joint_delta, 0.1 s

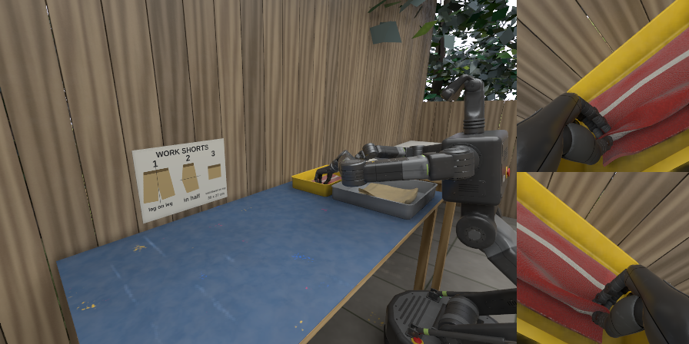R joints 78 33 -73 94 32 -72 63, 642 -127 39, 19 0 -98, 98 -2 19, 3, tips 15 35 125, 24 51 126, 4 55 126, -13 48 122, -28 49 109. L joints 88 32 -86 92 37 -67 69, 646 109 37, 19 0 -98, -98 2 -19, 3, tips 16 -40 123, 20 -59 127, 3 -58 126, -13 -50 122, -27 -51 109. Torso joints 198. Base. Camera -107 1299 491, 71 -66 -26, -69 -73 -3

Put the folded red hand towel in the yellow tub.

R502501499509503489499497t503528489i495483492m501490495r500499500l500501500 L511505486513502498514497t502478491i500517493m501510495r500501500l500500500 T498 B500500500
